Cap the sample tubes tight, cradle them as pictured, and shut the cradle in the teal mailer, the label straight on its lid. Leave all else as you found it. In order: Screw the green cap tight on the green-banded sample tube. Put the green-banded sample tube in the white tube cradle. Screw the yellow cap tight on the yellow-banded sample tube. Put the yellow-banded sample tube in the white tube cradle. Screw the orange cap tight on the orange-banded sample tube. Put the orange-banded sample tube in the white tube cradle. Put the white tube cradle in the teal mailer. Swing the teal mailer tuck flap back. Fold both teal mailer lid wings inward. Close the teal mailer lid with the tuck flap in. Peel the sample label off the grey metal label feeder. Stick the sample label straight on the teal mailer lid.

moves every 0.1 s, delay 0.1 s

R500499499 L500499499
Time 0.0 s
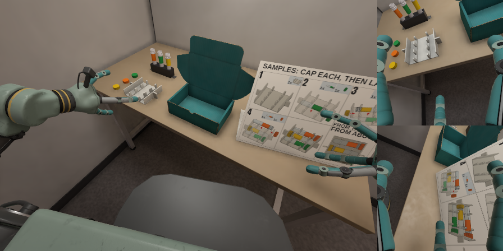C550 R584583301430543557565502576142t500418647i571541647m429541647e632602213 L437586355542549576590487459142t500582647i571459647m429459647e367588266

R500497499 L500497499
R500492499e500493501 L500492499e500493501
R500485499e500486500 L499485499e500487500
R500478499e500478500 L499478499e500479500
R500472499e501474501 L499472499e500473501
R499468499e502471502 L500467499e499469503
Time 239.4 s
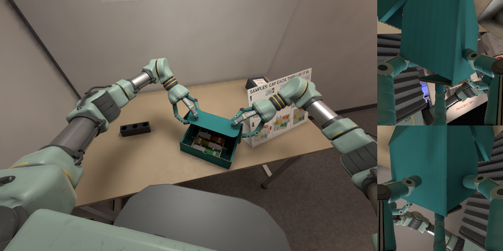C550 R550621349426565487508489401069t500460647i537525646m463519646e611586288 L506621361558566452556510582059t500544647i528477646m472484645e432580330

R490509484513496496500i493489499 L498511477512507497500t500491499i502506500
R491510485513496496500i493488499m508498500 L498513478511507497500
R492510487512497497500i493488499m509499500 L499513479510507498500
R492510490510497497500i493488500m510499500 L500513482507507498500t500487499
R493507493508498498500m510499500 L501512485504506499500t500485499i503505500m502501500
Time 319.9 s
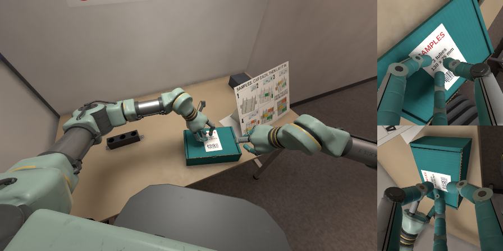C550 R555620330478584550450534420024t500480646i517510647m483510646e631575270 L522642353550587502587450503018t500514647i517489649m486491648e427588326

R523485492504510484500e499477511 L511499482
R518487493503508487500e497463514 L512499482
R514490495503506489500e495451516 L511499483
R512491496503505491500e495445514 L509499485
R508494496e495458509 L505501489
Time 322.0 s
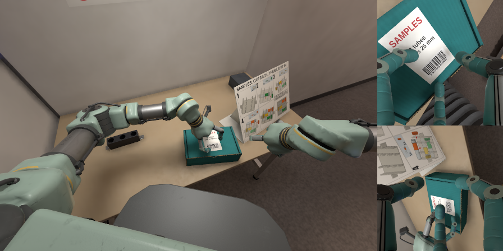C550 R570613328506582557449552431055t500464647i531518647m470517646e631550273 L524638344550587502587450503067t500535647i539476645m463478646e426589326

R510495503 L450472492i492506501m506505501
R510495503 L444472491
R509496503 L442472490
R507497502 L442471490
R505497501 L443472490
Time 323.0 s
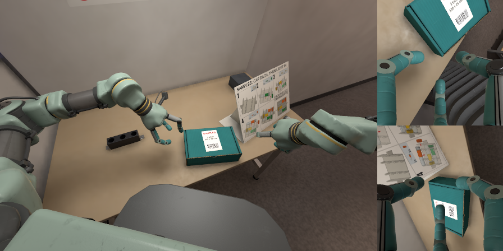C550 R576611330507582557449552431055t500464647i531518647m470517646e635550269 L484618338550586502586450502055t500535647i531482646m469482647e390573312

hold
hold
hold
L500498499
hold
hold
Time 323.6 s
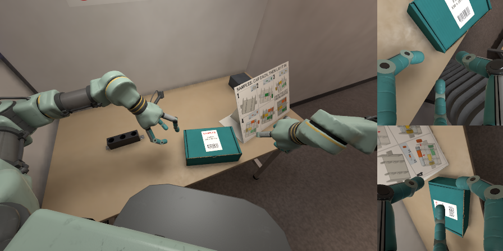C550 R575611330507582557449552431055t500464647i531518647m470517646e635550268 L481617338550587502586450503055t500535647i531482646m469482647e387572309

hold
R500498498
hold
hold
hold
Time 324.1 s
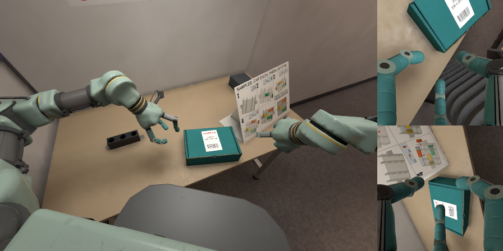C550 R576611330507582557449552431055t500464647i531518647m470517646e635550268 L481617338550587502586450503055t500535647i531482646m469482647e387572309

hold
R500499499
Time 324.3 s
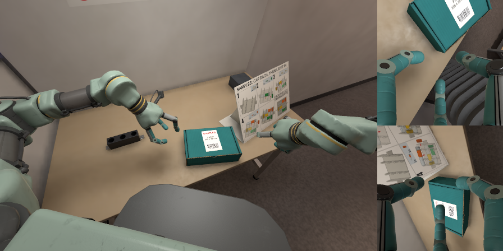C550 R576611330507582557449552431055t500464647i531518647m470517646e635550268 L481617338550587502586450503055t500535647i531482646m469482647e387572310

done
